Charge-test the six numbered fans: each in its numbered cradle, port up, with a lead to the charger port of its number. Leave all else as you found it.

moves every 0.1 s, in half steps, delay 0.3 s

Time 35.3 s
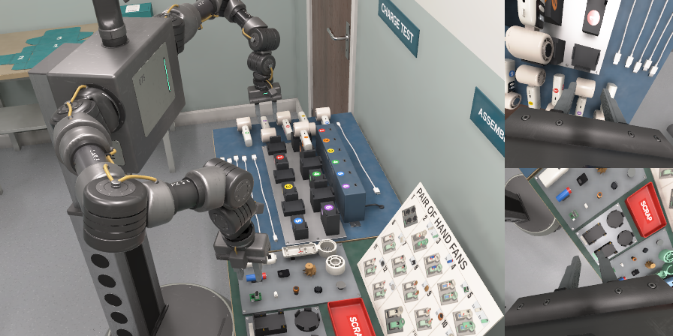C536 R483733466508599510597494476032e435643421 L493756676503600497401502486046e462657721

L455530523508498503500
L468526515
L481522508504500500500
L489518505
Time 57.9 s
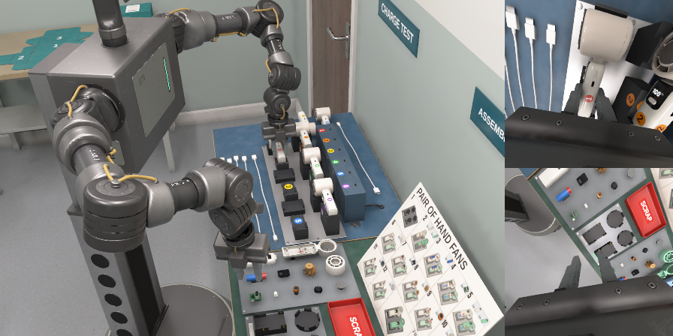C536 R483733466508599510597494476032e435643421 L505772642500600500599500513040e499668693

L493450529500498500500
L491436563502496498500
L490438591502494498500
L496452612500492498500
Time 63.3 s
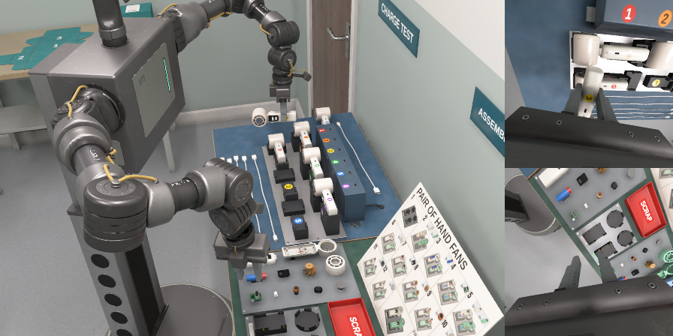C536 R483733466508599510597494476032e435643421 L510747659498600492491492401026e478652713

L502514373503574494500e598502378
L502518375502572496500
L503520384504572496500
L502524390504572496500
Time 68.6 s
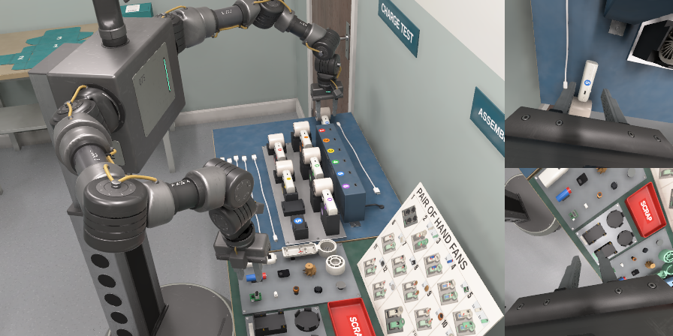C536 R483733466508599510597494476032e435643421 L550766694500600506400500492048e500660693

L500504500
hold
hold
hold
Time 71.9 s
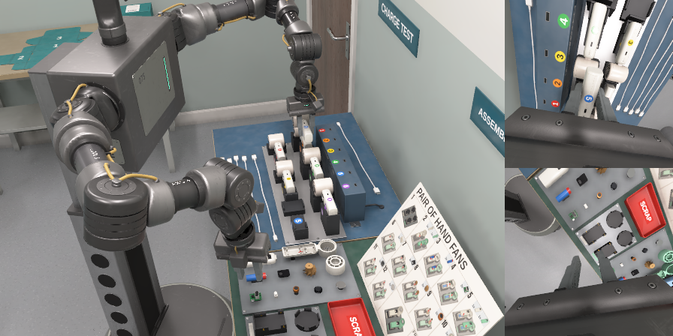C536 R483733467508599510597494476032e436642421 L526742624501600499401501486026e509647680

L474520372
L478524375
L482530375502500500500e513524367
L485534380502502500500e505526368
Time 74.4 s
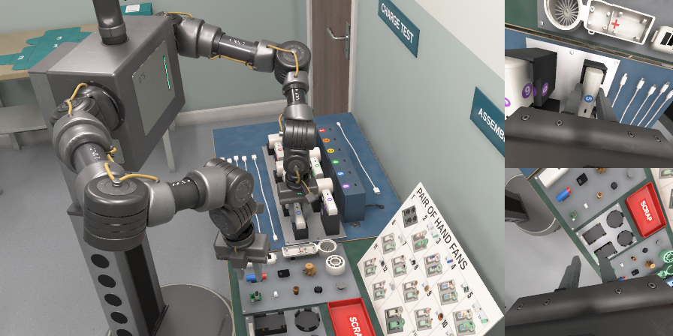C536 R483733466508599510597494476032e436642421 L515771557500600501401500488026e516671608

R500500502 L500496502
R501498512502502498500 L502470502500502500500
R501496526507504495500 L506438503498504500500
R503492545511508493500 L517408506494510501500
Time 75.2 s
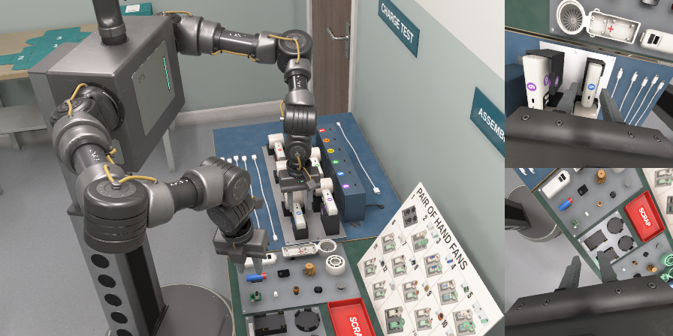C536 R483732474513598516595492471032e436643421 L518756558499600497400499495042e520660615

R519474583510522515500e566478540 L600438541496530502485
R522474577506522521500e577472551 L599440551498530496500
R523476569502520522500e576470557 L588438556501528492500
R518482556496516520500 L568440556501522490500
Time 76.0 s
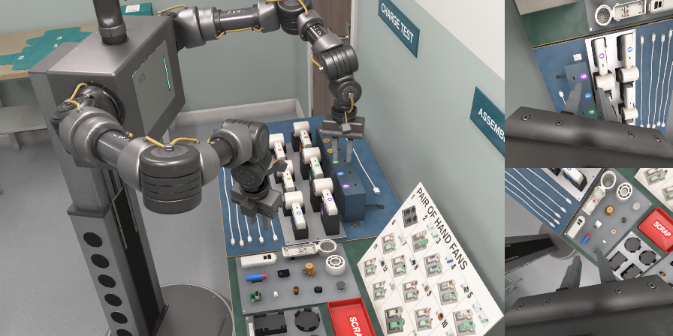C536 R490723502500598521584511447029e460636437 L550729575499600493405501532027e521638629

hold
hold
hold
R500500500
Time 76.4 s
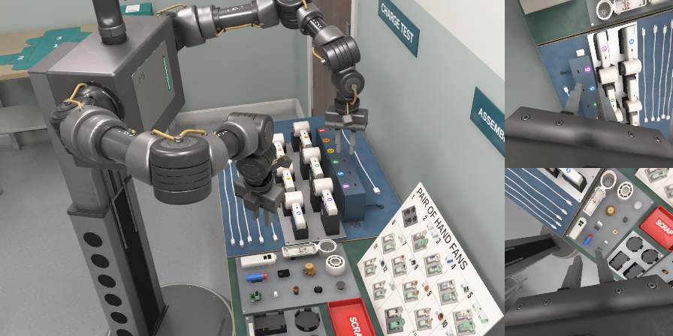C536 R490723503499598520583512446026e461636439 L551727576499600494406501534027e521637630

hold
L500500500
hold
R500502502
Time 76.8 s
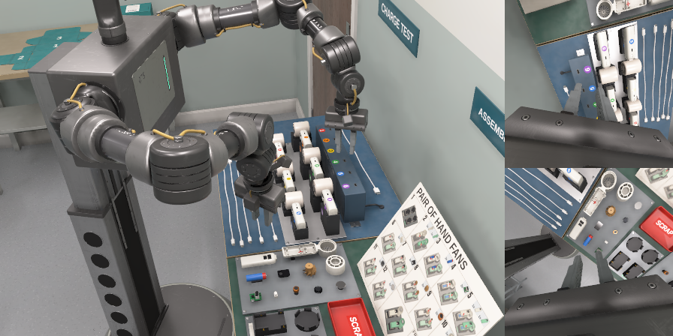C536 R491723503499598520583512446026e461636439 L551727577499600494406501533027e521637630

R500510502e500510500 L500510500e500506502
R500524502e500524500 L500524500e500522502
R500542500e500540500 L500542500e500538500
R500554498e502550500 L500554500e500550500
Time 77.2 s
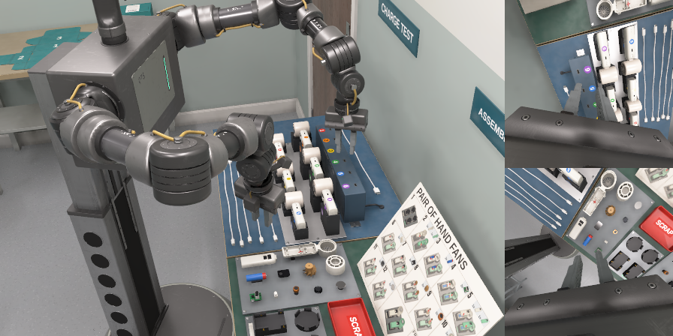C536 R491724503499598520583512446026e461637439 L551727577499600494406501533027e521637630

R500552498e500550500 L500552500e500548500
R500548500e500548500 L500548500e500548502
R500546502e500548500 L500546500e500548502
R498542502e500546500 L500544500e500546502
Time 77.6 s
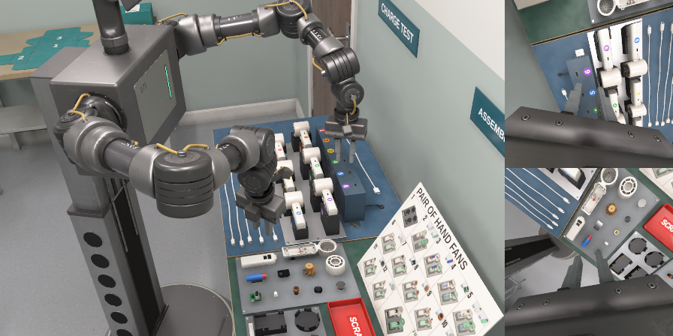C536 R491733503499598520583512446026e461646439 L551737577499600494406501533027e521646630

R500532500e498536500 L500532500e500536502
L500514500
hold
hold
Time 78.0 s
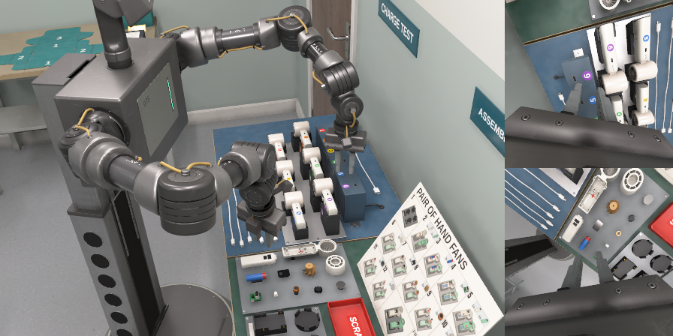C536 R491742503499598520583512446026e461655439 L551746577499600494406501533027e521655630

hold
hold
R500502500
B500500502
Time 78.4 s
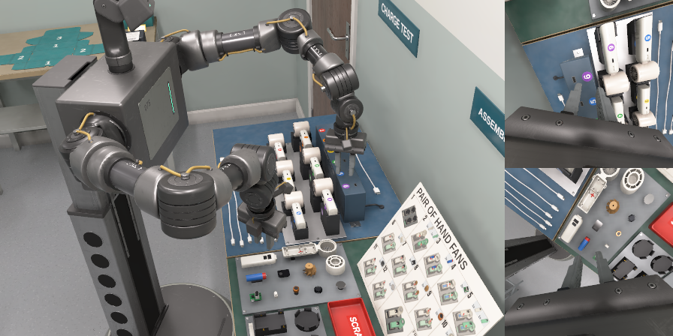C536 R491742503499598520583512446026e461655439 L551746577499600494406501533027e521655630

B500500507
B500500515
B500500524
B500500532
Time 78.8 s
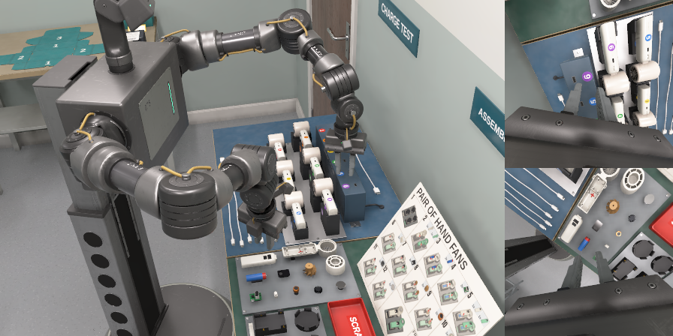C536 R491742503499598520584512446026e462655439 L551746577499600494406501533027e520655631

R501500504 L501500504 B500500539
B500500546
B500500552
B500500558
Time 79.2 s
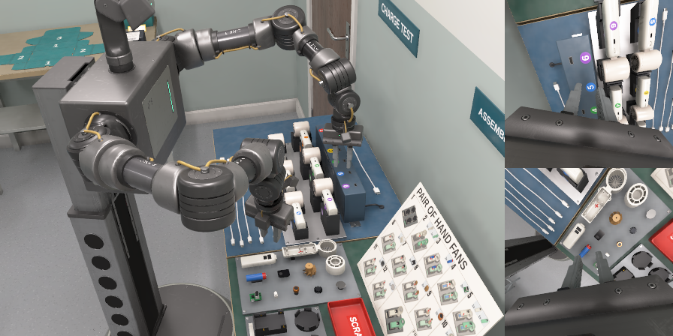C536 R497742512497598520588512454026e473655446 L550746591500600494403501525027e515655641

B500500564
L499500502 B500500569
B500500573
L497500501 B500500578
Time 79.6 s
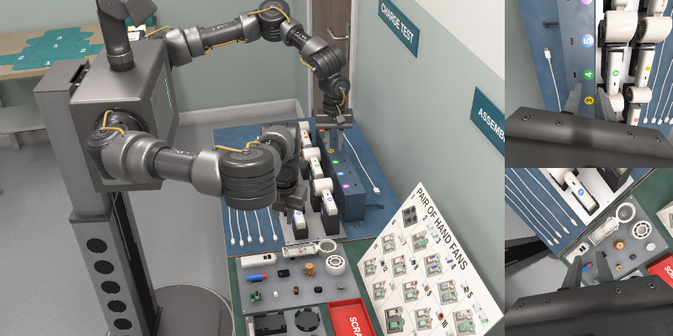C536 R504742527495598520593512467026e488655456 L546746613501600494401501511027e506655655

R499498502 L497500501 B501500581
B501500584
L499500502 B500500585
B500500587
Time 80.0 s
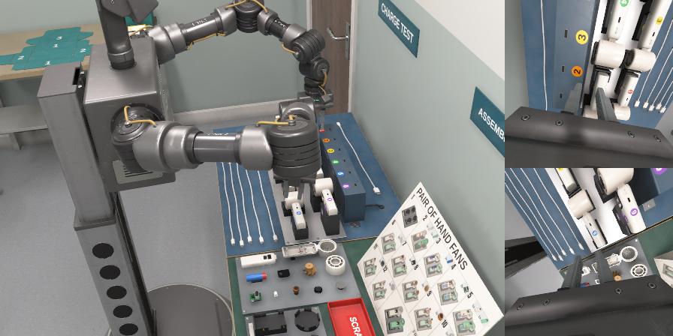C536 R512742556490598518599512491026e516655486 L531746649502600494401501486027e480655682

B500500587
B500500587
B500500586
B500500584
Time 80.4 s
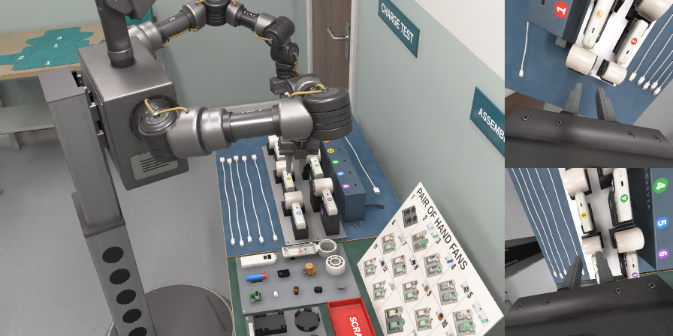C536 R513742586486598515598512515026e534655519 L508746681504600495408501462027e450655700

R500500500 B500500582
B500500579
B501500574
R499500498 B501500570
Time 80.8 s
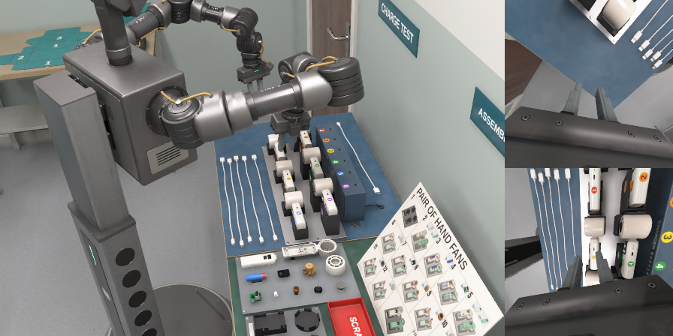C536 R507742615483598511591512539026e544655555 L478746706505600496420501440027e417655710

B500500566
L502500499 B500500559
B500500554
B500500547
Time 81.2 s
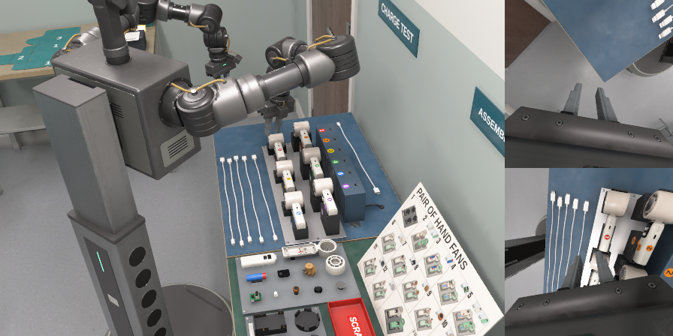C536 R496742637481598507581512557026e544655586 L449746720506600497434501425027e389655712

B500500541
R502500498 B500500532
L502498498 B500500526
B500500518
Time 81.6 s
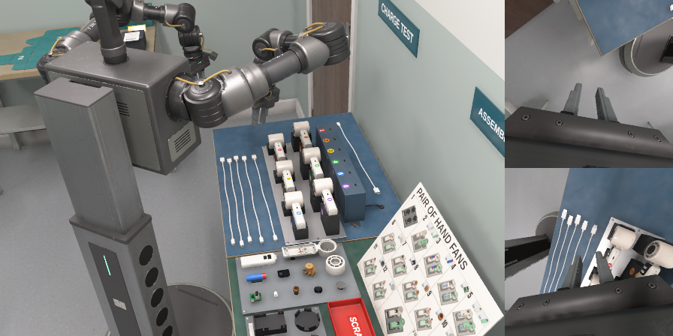C536 R486742651480598504572512568026e541655607 L428746727506600498445501416027e370656710

R502500498 L504498498 B500500510
B501500501
B504500491
B509499480
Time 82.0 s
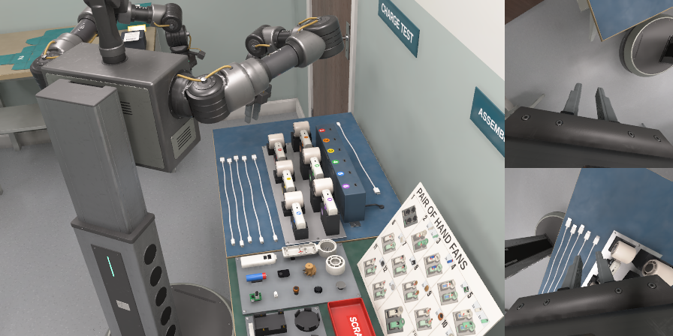C536 R481742656480598503568512572026e539655615 L420746728506600498450501413027e362655708

B513499469
R504502500 L506502501 B518499459
B522499451
B525498442
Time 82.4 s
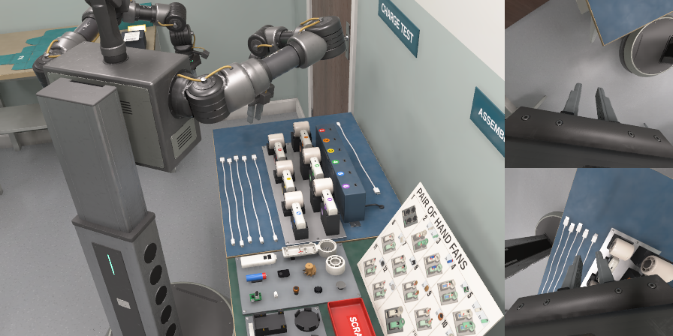C536 R487742653480598504572512568026e543655610 L429746729506600498446501416027e371655712

R502500500 B528498434
B531498430
L502500499 B533497425
R502500499 B534497419
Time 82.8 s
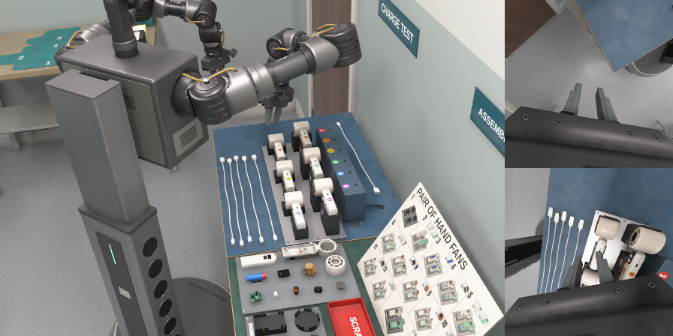C536 R501742647481598507581512557026e549655599 L456746730506600497434501425027e391656720

B535497419
L501498497502502499500 B535497421
B534497421
B533497423
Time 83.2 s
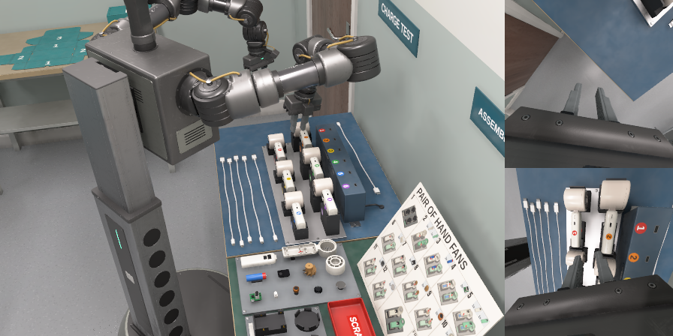C536 R523742633483598511592512538026e558655575 L497746725505600495419501441027e430656729

L499498498 B530497429
B527498435
R497498500 B525498442
B522498451
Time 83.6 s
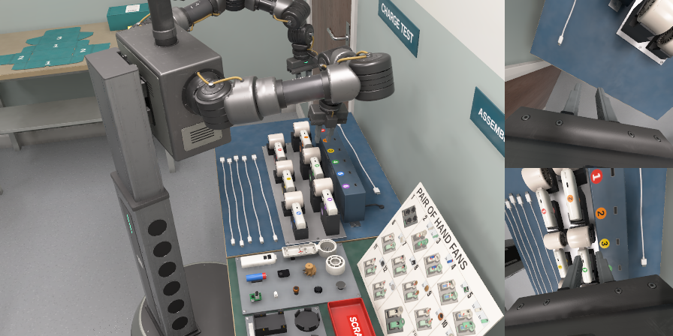C536 R540742614486598515598512516026e561655550 L536746709504600495407502462027e473656729

B517498459
L497500503500498500500 B512499470
R496498502 B508499480
hold
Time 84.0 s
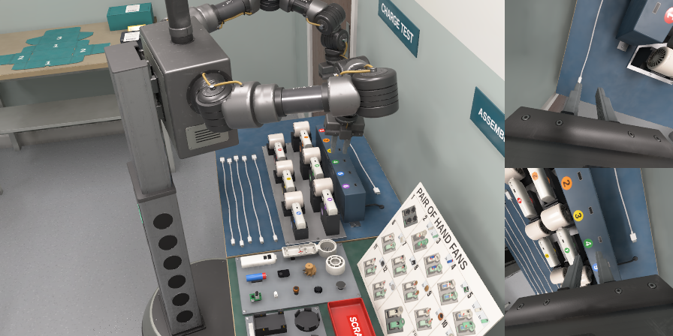C536 R550742597488598517599512498026e559655527 L563746692503600495402502479027e509655721

R498498503 L495498504
hold
hold
L501500498
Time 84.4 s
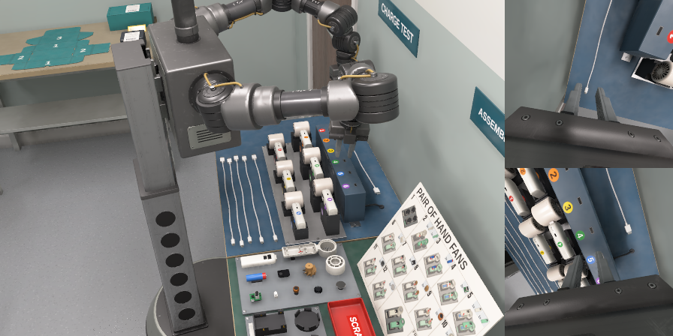C536 R552742595489598517599512495026e559655524 L567746688503600495402502482027e515655719

hold
hold
R499500502
hold
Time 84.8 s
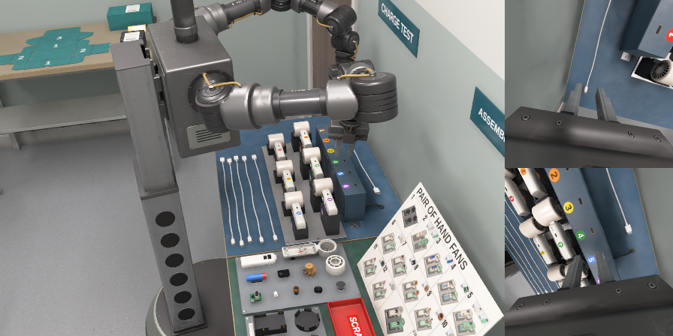C536 R552742594489598517599512495026e558655524 L567746688503600494402502482027e514655719

hold
hold
R516506522492500507500 L502520511508502499500 B500500500
R535516543483500513500 L502540524517506497497
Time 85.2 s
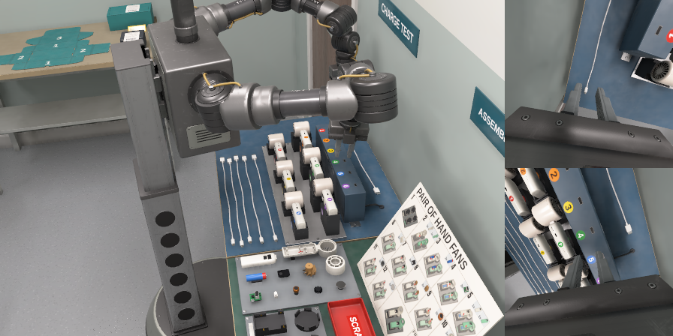C536 R551742594489598517599512494026e558655524 L567746688503600494402502482027e514655719

R560534557472494512500 L500560540528506496500
R579550551464486506500 L499564549534504498497
R582558530456480495500e500498683 L491554546540502502500
R579558504450474483500e482496683 L488538541542498506500
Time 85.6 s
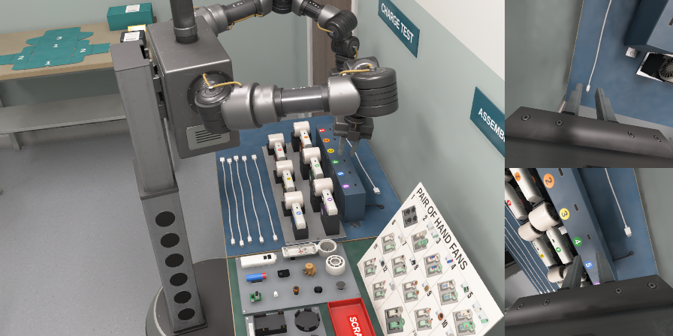C536 R558745601483598507598517494026e561656539 L567753692504600505401505485024e516658717

R569554481449474475500e472512663 L484526533545496510500
R557556473449474475500 L483524527545494513500
R543562475457478478500 L489532519539494514500
R532566476463484483500 L491544513531494512500
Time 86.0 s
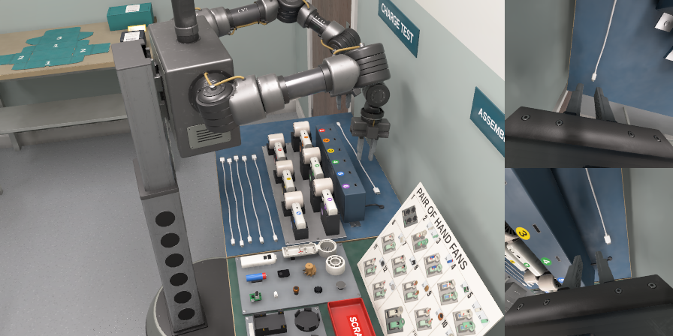C536 R573757604491596474599510505026e559657574 L565762701500595532401505486022e521664705

R519560484475490487500 L494546508520496507500
R509548492486494492500 L495540504512498504500
R502534494494496495500 L496528502
R501524496 L498522499
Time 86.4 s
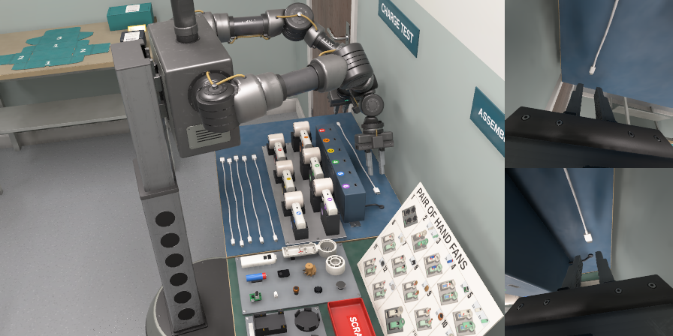C536 R580768599505587451599502514026e554667590 L563769704492586551401500483022e525672691

R501516498 L500514500
R500510500 L500510500
hold
R500500500
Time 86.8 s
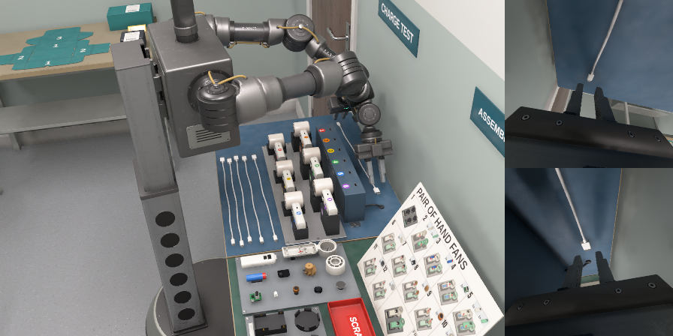C536 R580775599509585448599500516026e551675596 L563775704491584554402500483022e525680686

R500500500
hold
L500500500
R497506500 L500508500500502500500
R494520501 L498520499500504500500
R494528501498502499500 L498528499
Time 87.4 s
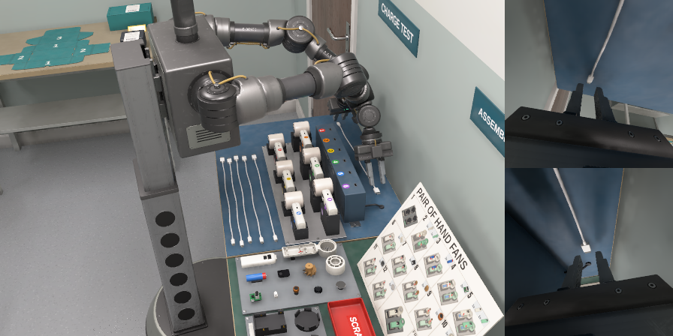C536 R580775599509585448599500516026e551676596 L563775704491584554402500483022e525681686

R497528500 L501526498500502500500
R498520499500500500500 L500518500
R500512500 L500512500
R500506500500500500474 L500506500500500500478
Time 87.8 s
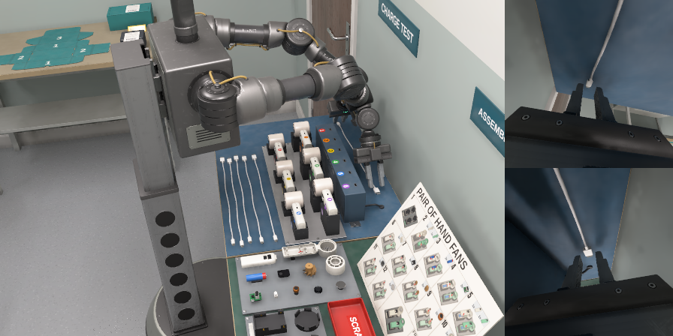C536 R580779599509585448599500516026e551679596 L563778704492584554401500484022e525683685

hold
hold
hold
hold
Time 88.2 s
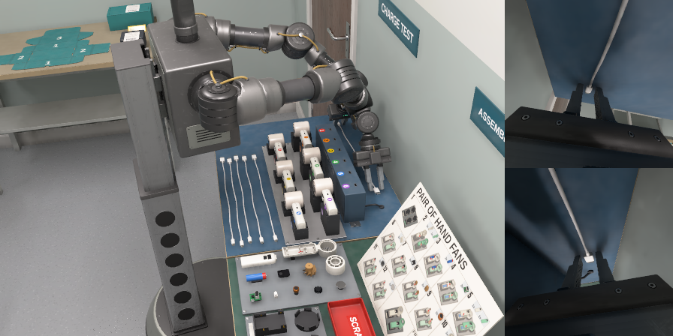C536 R580781599509585447599500516025e550681597 L563781704492584554401500485022e525686684

hold
R503488502 L501486498
R502460507503500500500 L502458494498500499500
R499426512510502497500 L503428492492498494500
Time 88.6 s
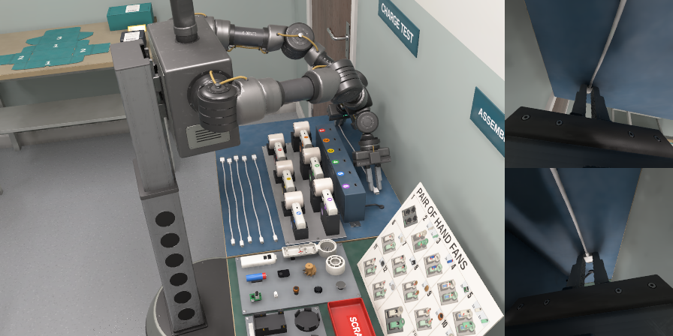C536 R579781599508585447599500516015e550682598 L563781704492584554401500485010e525686684

R495400514520506493500 L500406490484496488500
R495402514534512488500 L498412493475494479500
R497424510543518485500 L497438498466490472500
R500452510549524484500 L496468499461486469500
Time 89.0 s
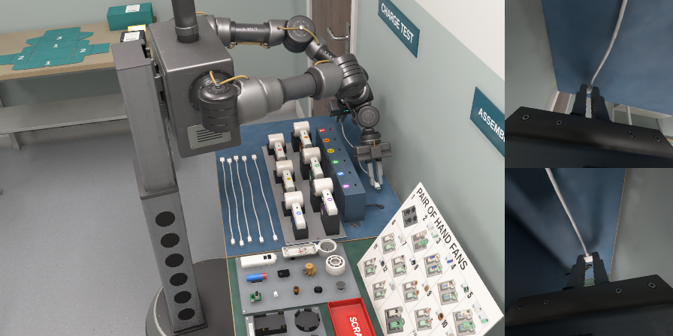C536 R580772601509587451599498515015e554669592 L563772703494586551401502484010e525673692

R501466516549528481500 L495484496461482469500
R502468524544534480500 L491486488464478471500
R499464532537540480500 L488480479467472474500
R497454538533544479500 L487470471471468476500
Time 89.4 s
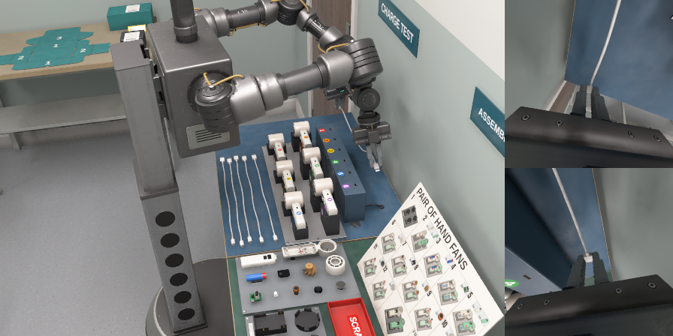C536 R579759603514595472599486503015e559657574 L563761702506594534404514477010e520663710

R496448542531546478500 L486462465475466479500
R497446538531546478500 L486460468475464479500
R500452530532544476500e495474494 L486464472477466478500
R500464520527532480500 L489474482479474482500
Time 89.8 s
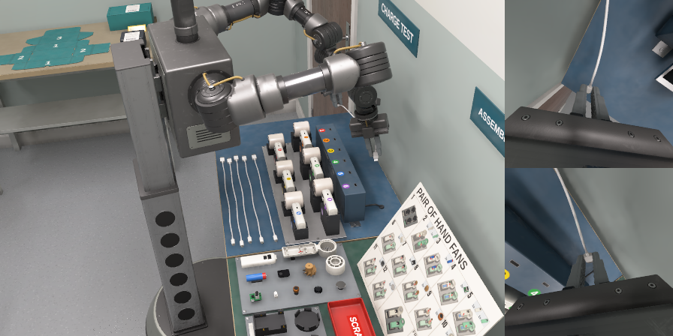C536 R579750610526597496591474467015e561651560 L560756698522597513416525453010e509660729

R497482510514516488500 L494486491
hold
L503502500500500500500
hold
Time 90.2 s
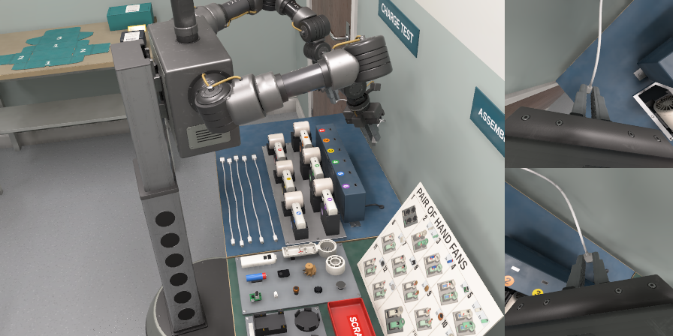C536 R579742615539592505576472441015e560648559 L558750693532595505430527434010e504660735

R500500500
hold
hold
L497500500
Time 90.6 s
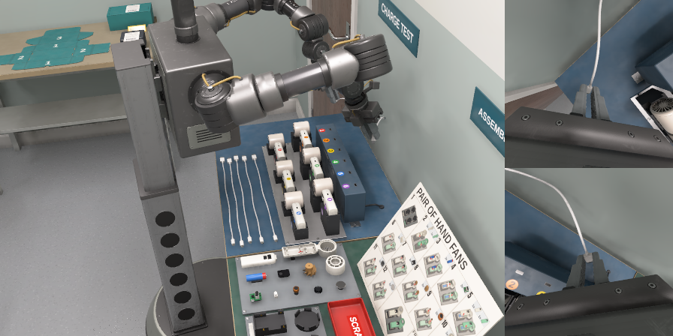C536 R579741615540591506574471439015e560647560 L558749692533594503431526432010e504660736

R500500500
hold
hold
B497500501
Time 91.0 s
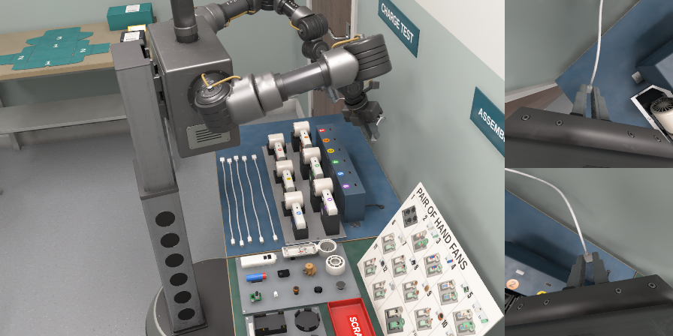C536 R579741615540591506574471439015e560647560 L558749693533594503431526432010e504660736

B488500505
B475500509
B462500513
B451499517
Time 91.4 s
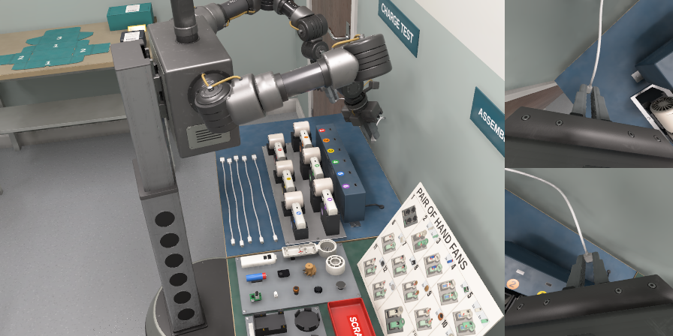C536 R578741616540591506574471440015e560647560 L557750693532595504431526432010e503660736

B442499521
R494496501 L494496501 B437499522
B435499523
B436499525
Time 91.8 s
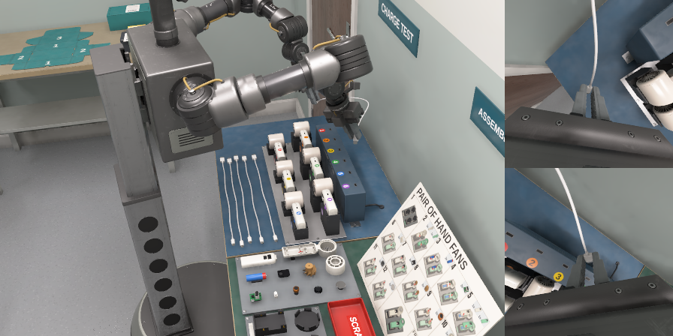C536 R558741618540591508578471444015e543647561 L532749694532594505435526428010e476660734

B439499524
B445499521
B454499518
R504502499 L506502500 B465500513
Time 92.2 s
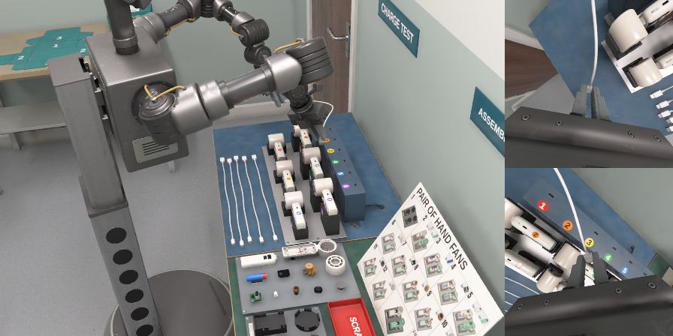C536 R531741618539591511581471449015e520647560 L501749692532594508440526424010e441660728

B479500508
R508504500
hold
hold
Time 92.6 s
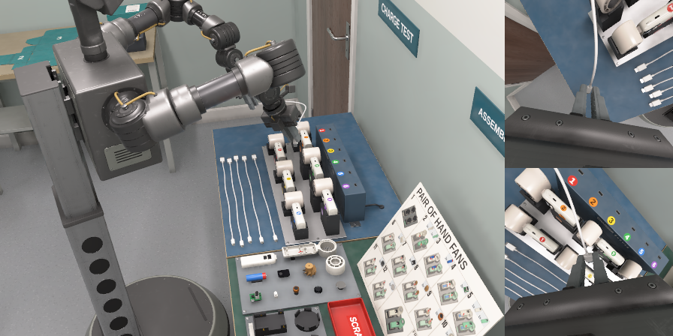C536 R516740616539591512583471452015e509647559 L483749689532594509443527422010e424660724

hold
hold
R496496499500500500500
hold
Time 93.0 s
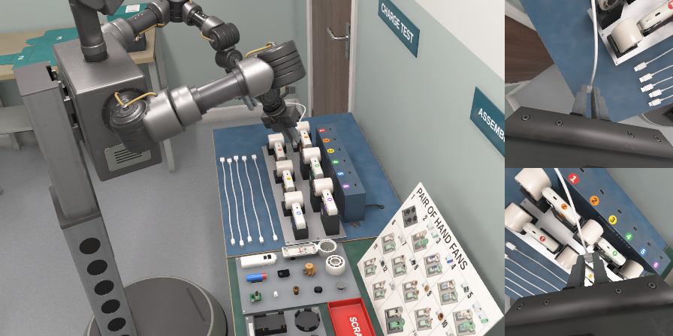C536 R517741617538591512583471453015e507647559 L483750690531595509443526422010e422660724

hold
hold
hold
hold
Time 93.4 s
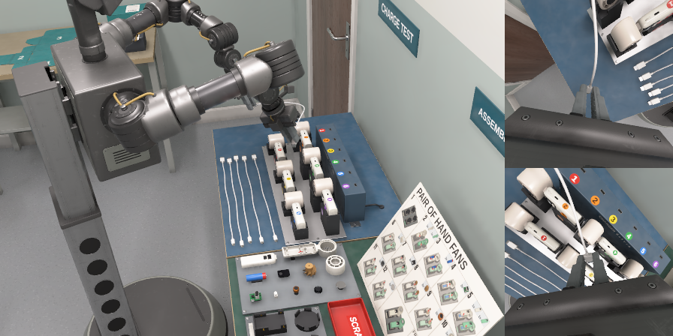C536 R516741617538591512583471453015e507647559 L482749690532594509444526422010e422660724

hold
R518500524514516492500 L503500494494492494500
R539500552529530484500 L506500489489486486500
R552502572540540481500 L509500483483480480500
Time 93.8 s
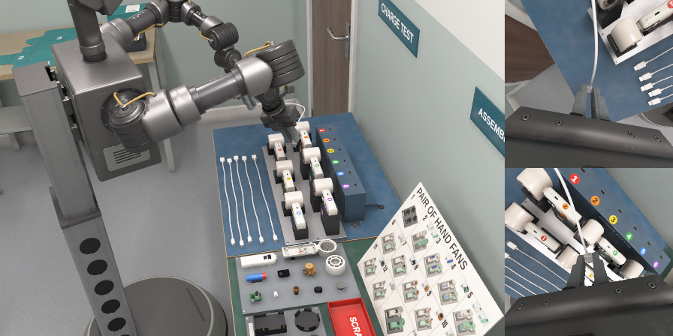C536 R516741617539591512583471453015e507647559 L482749690532594509444526422010e422660724

R559504579544540480500 L507500482482480478500
R562504579544542480500 L507500482482478478500
R559504576543544478500 L509500480483478480500
R551502573540546475500 L510500482485480481500
